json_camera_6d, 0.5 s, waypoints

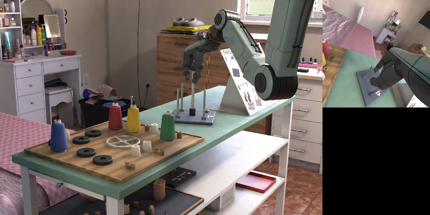R 113 -112 1567, -13 95 29, -52 -32 79, 12, tips 20 34 148, 21 78 150, 8 53 89, -13 48 79. Base. Camera 464, 1 -97 -25
{"arm": {"position": [0.113, -0.112, 1.567], "rotation": [-0.845, 0.047, -0.532, -0.518, -0.317, 0.794], "gripper": 0.012, "thumb": [0.020, 0.034, 0.148], "index": [0.021, 0.078, 0.150], "middle": [0.008, 0.053, 0.089], "ring": [-0.013, 0.048, 0.079]}, "base": [0.000, 0.000, 0.000]}

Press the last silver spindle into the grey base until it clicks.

{"arm": {"position": [-0.076, -0.080, 1.558], "rotation": [-0.448, 0.107, -0.888, -0.891, -0.131, 0.434], "gripper": 0.012, "thumb": [0.020, 0.034, 0.148], "index": [0.020, 0.078, 0.150], "middle": [0.008, 0.052, 0.089], "ring": [-0.013, 0.048, 0.079]}, "base": [0.000, 0.000, 0.000]}
